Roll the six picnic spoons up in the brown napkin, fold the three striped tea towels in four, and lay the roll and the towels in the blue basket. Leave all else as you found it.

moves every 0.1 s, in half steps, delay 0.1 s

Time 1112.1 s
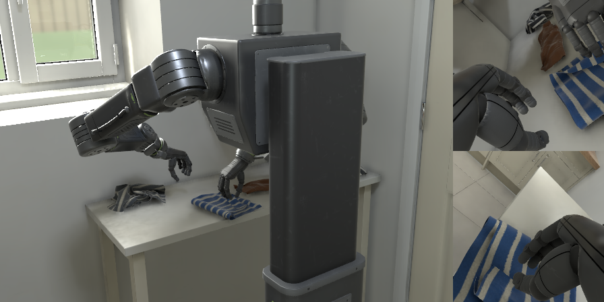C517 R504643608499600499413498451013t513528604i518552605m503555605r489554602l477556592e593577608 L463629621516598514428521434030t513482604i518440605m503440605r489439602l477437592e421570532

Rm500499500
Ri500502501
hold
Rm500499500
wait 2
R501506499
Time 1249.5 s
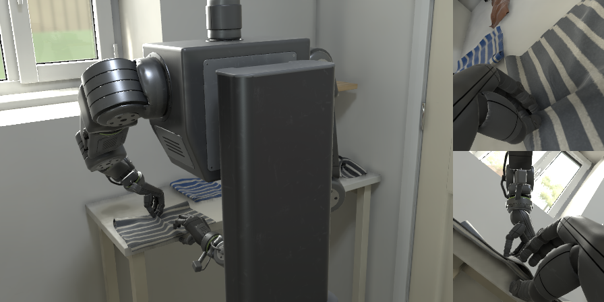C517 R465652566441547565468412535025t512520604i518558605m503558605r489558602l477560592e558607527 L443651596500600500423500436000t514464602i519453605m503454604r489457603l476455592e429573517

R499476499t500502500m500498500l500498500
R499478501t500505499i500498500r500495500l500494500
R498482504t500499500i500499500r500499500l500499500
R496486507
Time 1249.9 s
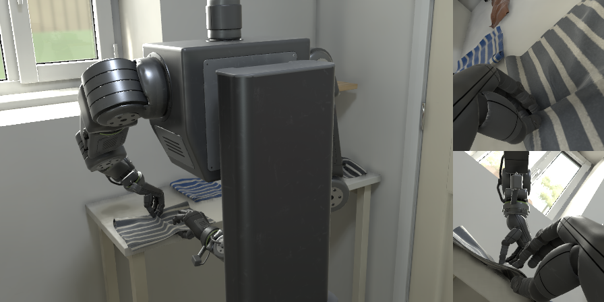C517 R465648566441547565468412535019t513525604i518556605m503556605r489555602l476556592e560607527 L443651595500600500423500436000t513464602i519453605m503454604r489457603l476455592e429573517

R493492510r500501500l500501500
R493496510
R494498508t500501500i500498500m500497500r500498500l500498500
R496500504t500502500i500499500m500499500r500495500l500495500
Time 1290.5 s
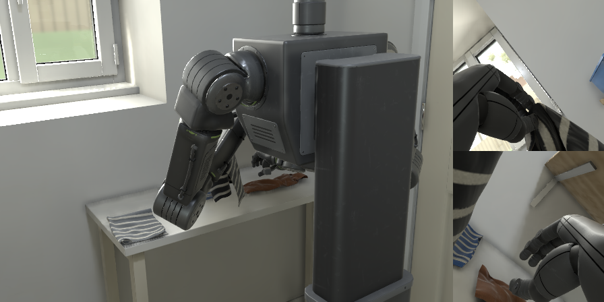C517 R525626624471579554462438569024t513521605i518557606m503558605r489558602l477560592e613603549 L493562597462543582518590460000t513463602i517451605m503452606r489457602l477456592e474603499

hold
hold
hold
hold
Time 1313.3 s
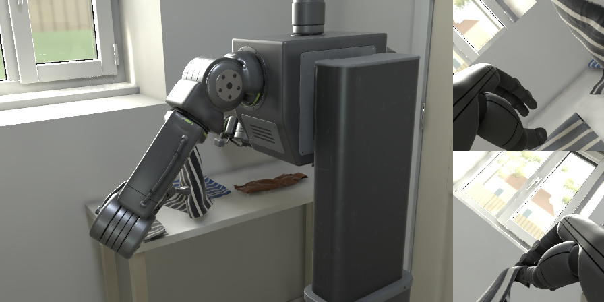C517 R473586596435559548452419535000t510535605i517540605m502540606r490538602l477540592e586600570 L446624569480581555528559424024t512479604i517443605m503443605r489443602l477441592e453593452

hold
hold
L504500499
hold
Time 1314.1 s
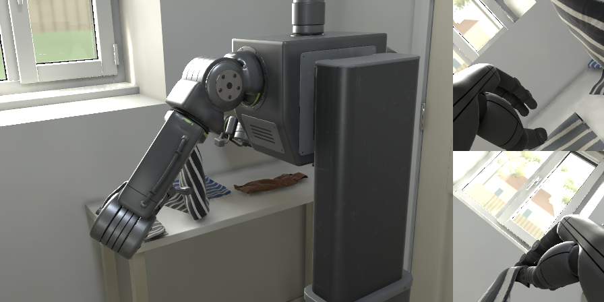C517 R474586596435559548452419535000t510535605i517540605m502540606r490538602l477540592e586600570 L446624569480581555528559424024t512479604i517443605m503443605r489443602l477441592e453593452

hold
hold
hold
hold
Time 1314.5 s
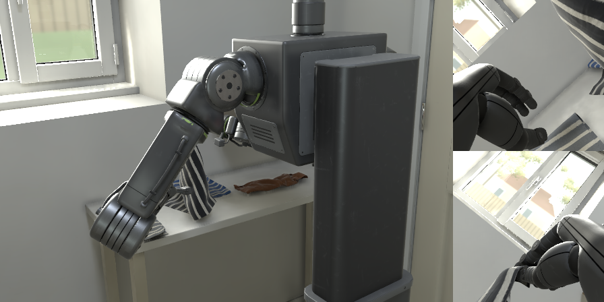C517 R474586596435559548452419535000t510535605i517540605m502540606r490538602l477540592e586600570 L446624569480581555528559424024t512479604i517443605m503443605r489443602l477441592e453593452

hold
hold
hold
hold
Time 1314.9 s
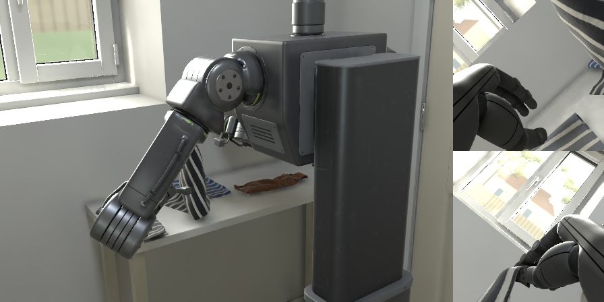C517 R474586596435559548452419535000t510535605i517540605m502540606r490538602l477540592e586600570 L446624569480581555528559424024t512479604i517443605m503443605r489443602l477441592e453593452

hold
hold
hold
hold
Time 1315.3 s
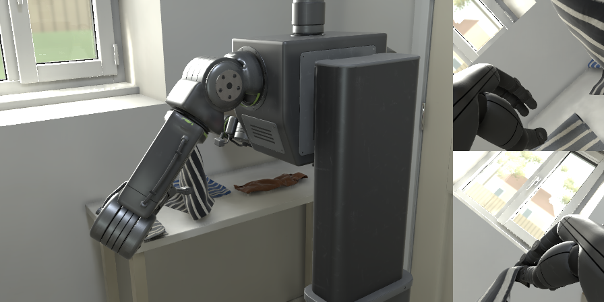C517 R474586596435559548452419535000t510535605i517540605m502540606r490538602l477540592e586600570 L446624569480581555528559424024t512479604i517443605m503443605r489443602l477441592e453593452

hold
hold
hold
hold
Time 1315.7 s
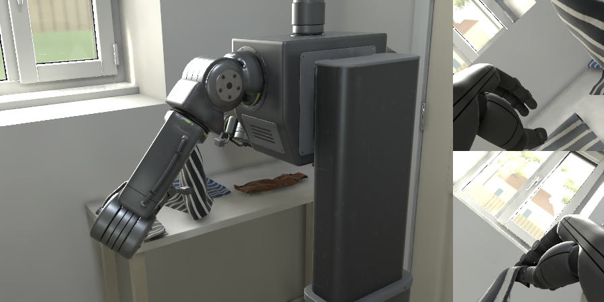C517 R474586596435559548452419535000t510535605i517540605m502540606r490538602l477540592e586600570 L446624569480581555528559424024t512479604i517443605m503443605r489443602l477441592e453593452

hold
hold
hold
hold
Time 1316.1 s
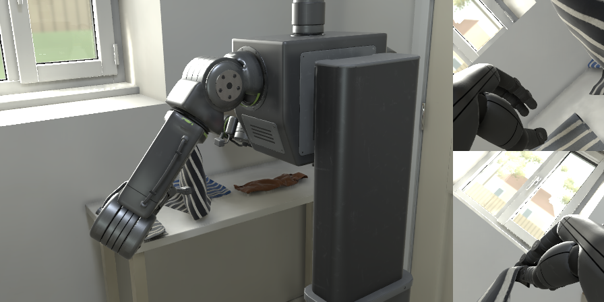C517 R474586596435559548452419535000t510535605i517540605m502540606r490538602l477540592e586600570 L446624569480581555528559424024t512479604i517443605m503443605r489443602l477441592e453593452

hold
hold
hold
hold
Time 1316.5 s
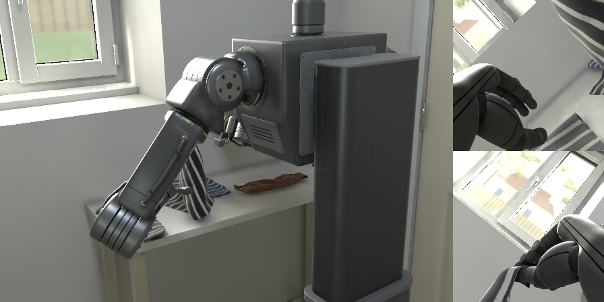C517 R474586596435559548452419535000t510535605i517540605m502540606r490538602l477540592e586600570 L446624569480581555528559424024t512479604i517443605m503443605r489443602l477441592e453593452

R500500500 B499499500
R494500503 B497498500
R489498503 B494496499
R483496505 B492494499
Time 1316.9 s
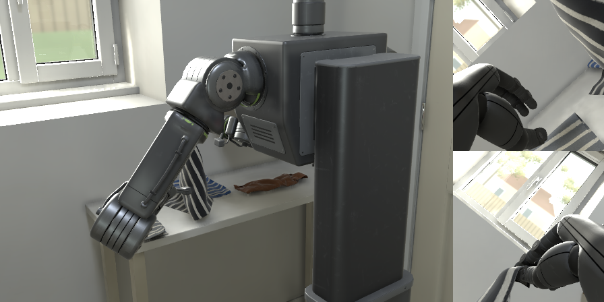C517 R473587596435559548452419535000t510535605i517540605m502540606r490538602l477540592e587600570 L447624568480581555528559424024t512479604i517443605m503443605r489443602l477441592e455593452

R477496505501498501500 B490493498
R473498509 B489492498
R469500510 B488492498
R467498512 B488492499
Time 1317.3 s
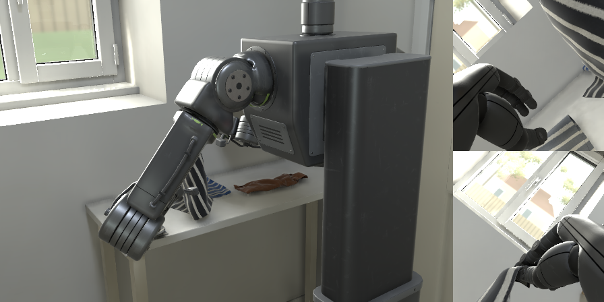C517 R474586596435559548453419535000t510535605i517540605m502540606r490538602l477540592e587599569 L452624567480581556527559424024t512479604i517443605m503443605r489443602l477441592e458593451

R467498509 B488492499
R469498508 B489492498
R471498508500498500500 B490493498
R477498508 B492494499
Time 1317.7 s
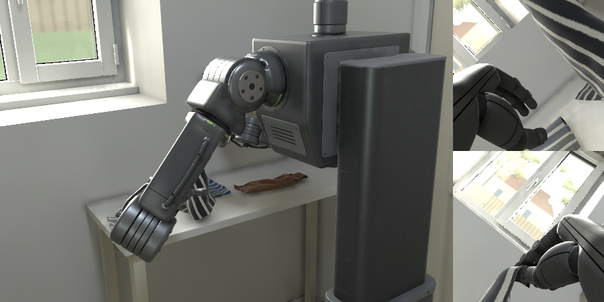C517 R474586596435559548453419535000t510535605i517540605m502540606r490538602l477540592e587598567 L458624565480581556527559424024t512479604i517443605m503443605r489443602l477441592e465593448

R483498505 B494496499
R489500503 B496497499
R496500501
hold
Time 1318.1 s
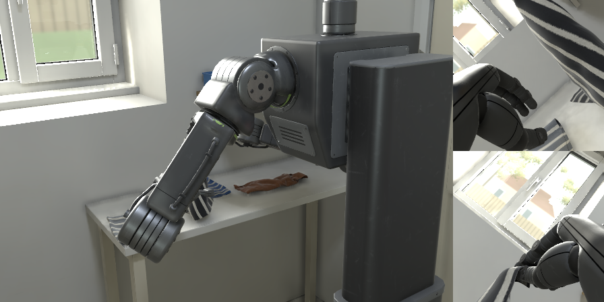C517 R474587596435559548453419535000t510535605i517540605m502540606r490538602l477540592e587597566 L461624564481581556527559424024t512479604i517443605m503443605r489443602l477441592e467593448

hold
hold
hold
hold
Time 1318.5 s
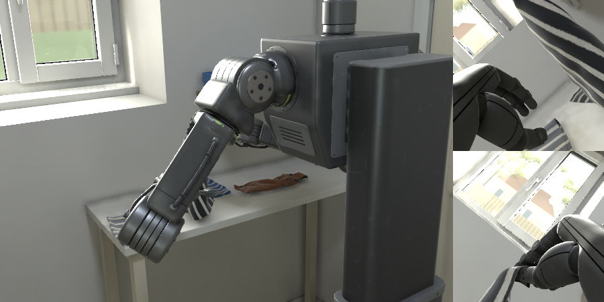C517 R474587596435559548453419535000t510535605i517540605m502540606r490538602l477540592e587597566 L461624564481581556527559424024t512479604i517443605m503443605r489443602l477441592e467593448

hold
hold
hold
hold
hold
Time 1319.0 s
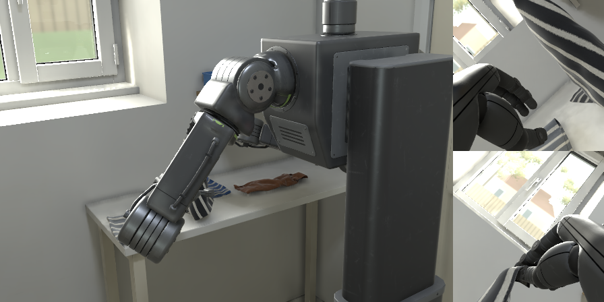C517 R474587596435559548453419535000t510535605i517540605m502540606r490538602l477540592e587597566 L461624564481581556527559424024t512479604i517443605m503443605r489443602l477441592e467593448

hold
L510502496506492492500
L516506493510486482500
L521508491515480475500
L523508489516478474500
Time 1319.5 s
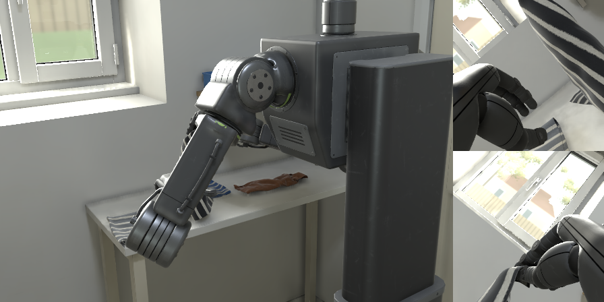C517 R474587596435559548453419535000t510535605i517540605m502540606r490538602l477540592e587597566 L463624564483580558534560427024t512479604i517443605m503443605r489443602l477441592e470595447

L524510488518476472500
L522510488518476472500
L522510488518476472500
L522510488516478474500
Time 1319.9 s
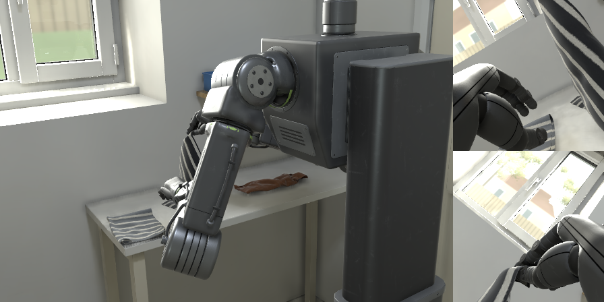C517 R474587596435559548453419535000t510535605i517540605m502540606r490538602l477540592e587597566 L467626562488575565556559441024t512479604i517443605m503442605r489443602l477441592e488603445

L523510489516478474500
L523510489516478474500e588516502
L523510489516478474500e589514507
L523512492516476474500e580510509
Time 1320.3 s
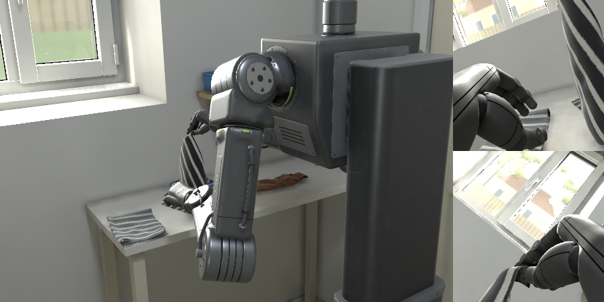C517 R474587596435559548453419535000t510535605i517540605m502540606r490538602l477540592e587597566 L470628561491571570570555454024t512479604i517443605m503442605r489443602l477441592e500605445

L524512496518476472500e573508513
L525514501518478472500e562504516
L527514505518478472500e555502520
L528514506516478474500e549502523
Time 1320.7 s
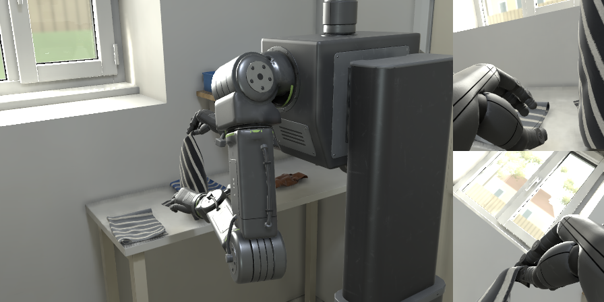C517 R474586596435559548453419535000t510535605i517540605m502540606r490538602l477540592e587597566 L474630560492565576583546470024t512479604i517443605m503442605r489443602l477441592e513607447

L527514508516478474500e543502522
L527516508516478474500e536502521
L527514508518478472500e528502521
L527514508518478472500e519502520
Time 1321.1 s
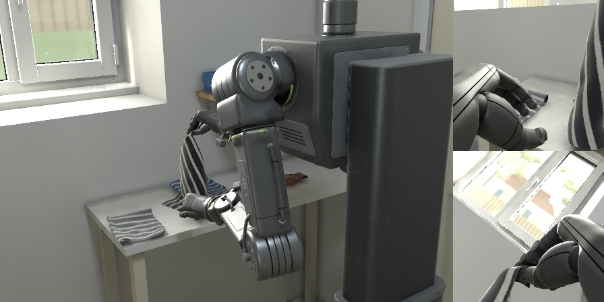C517 R474587596435559548453419535000t510535605i517540605m502540606r490538602l477540592e587597566 L478632562492558581593534485024t512479604i517443605m503442605r489443602l477441592e521607450

L528514509518478472500e512502519
L527514508515478475500e507502519
L520510506510484482500
hold
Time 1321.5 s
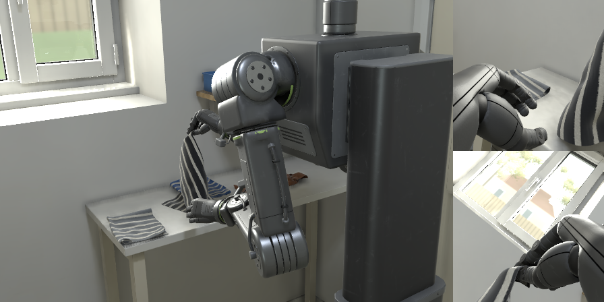C517 R474587596435559548453419535000t510535605i517540605m502540606r490538602l477540592e587597566 L483635564489551585598519501024t512479604i517443605m503442605r489443602l477441592e523607453

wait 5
L500500497
hold
hold
hold
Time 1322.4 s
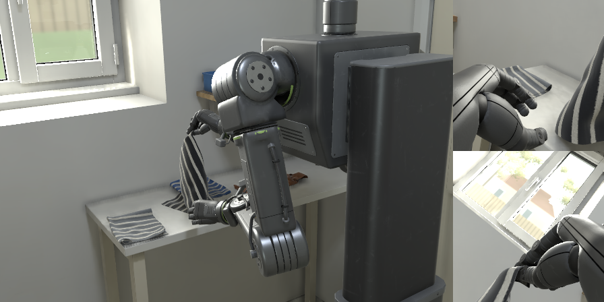C517 R474587596435559548453419535000t510535605i517540605m502540606r490538602l477540592e587597566 L483635564489550586599517503024t512479604i517443605m503442605r489443602l477441592e524607454

R502504487500506500500 L492496483496508507500e467500479
R503508477500512500500 L483494467491514517500e435498457
R504512466500518500500 L476492454487518524500e414494444
R504512463500520500500 L474492453487520527500e422488444
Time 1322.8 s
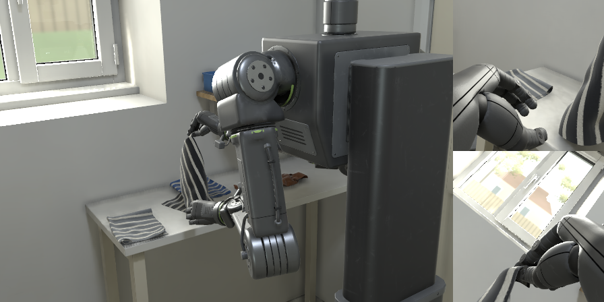C517 R475588594437559550454419537000t510535605i517540605m502540606r490538602l477540592e587598564 L482635561490553584597522498024t512479604i517443605m503442605r489443602l477441592e519607451

R505512462500520500500 L476492454487520527500e436484447
R508510462500520500500 L481494460488518525500e449482452
R511508459501518501500 L487496466490514518500e464484462
R515506455501518501500 L492496471494510511500e478486471
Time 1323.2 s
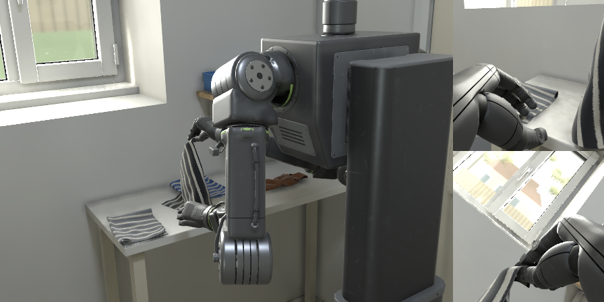C517 R476590588443559558459419542000t510535605i517540605m502540606r490538602l477540592e584602556 L478634553491558581592536485024t512479604i517443605m503442605r489443602l477441592e508605441

R518506452503520503500 L496498476496506507500e488490478
R518504450504520502500 L498498480497504506500e491492481
R518504447504520502500 L500498483497502506500e492492486
R517504451503518503500 L500500483497504506500e492492486
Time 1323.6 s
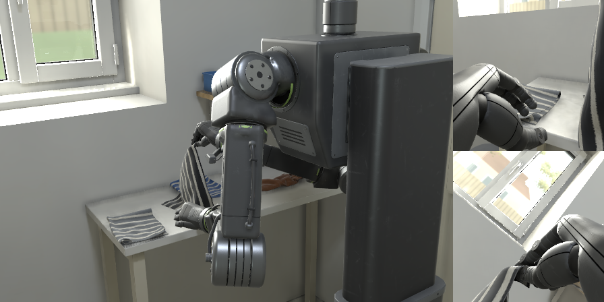C517 R478591580449557565465418545000t510535605i517540605m502540606r490538602l477540592e582605547 L477634549491560580590540480024t512479604i517443605m503442605r489443602l477441592e504603437

R514502465 L502500487498502504500
R509502483501506501500
hold
hold
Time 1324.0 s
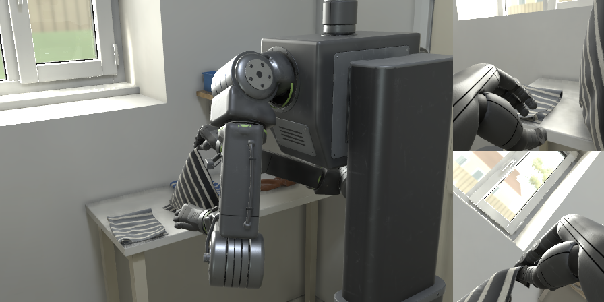C517 R480591575453556569469417546000t510535605i517540605m502540606r490538602l477540592e582607541 L476634547491561579588541478024t512479604i517443605m503442605r489443602l477441592e504602435

hold
R501498499 L503498500
hold
hold
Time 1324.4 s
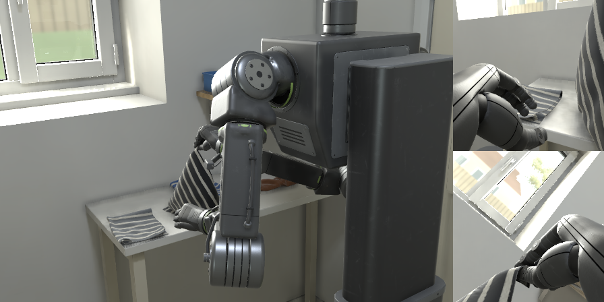C517 R480591575453556569469417546000t510535605i517540605m502540606r490538602l477540592e582607541 L477634548491561579588541478024t512479604i517443605m503442605r489443602l477441592e504602435

hold
hold
hold
hold
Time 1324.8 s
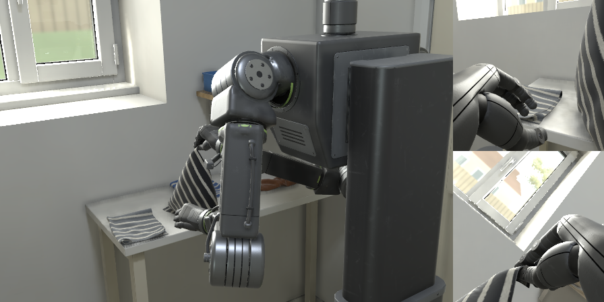C517 R480591575453556569469417546000t510535605i517540605m502540606r490538602l477540592e582607541 L477634548491561579588541478024t512479604i517443605m503442605r489443602l477441592e504602435

hold
hold
hold
hold
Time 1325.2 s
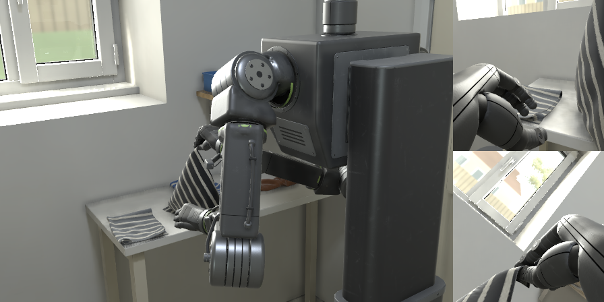C517 R480591575453556569469417546000t510535605i517540605m502540606r490538602l477540592e582607541 L477634548491561579588541478024t512479604i517443605m503442605r489443602l477441592e504602435

hold
hold
hold
hold
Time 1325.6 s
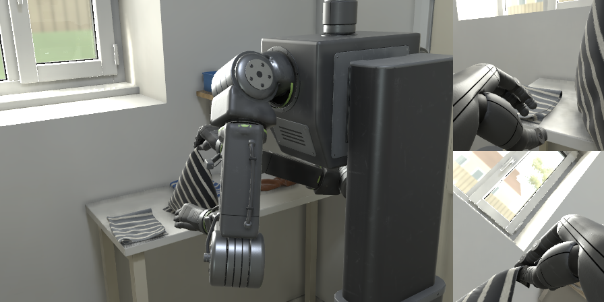C517 R480591575453556569469417546000t510535605i517540605m502540606r490538602l477540592e582607541 L477634548491561579588541478024t512479604i517443605m503442605r489443602l477441592e504602435

hold
hold
hold
hold
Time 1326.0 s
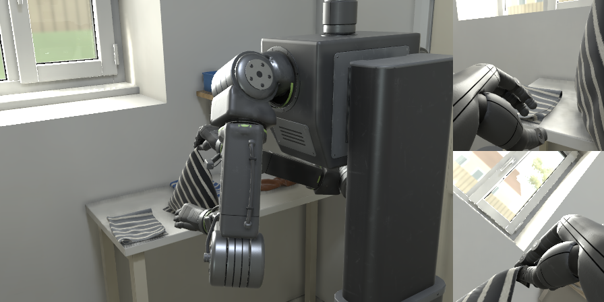C517 R480591575453556569469417546000t510535605i517540605m502540606r490538602l477540592e582607541 L477634548491561579588541478024t512479604i517443605m503442605r489443602l477441592e504602435

hold
hold
hold
hold
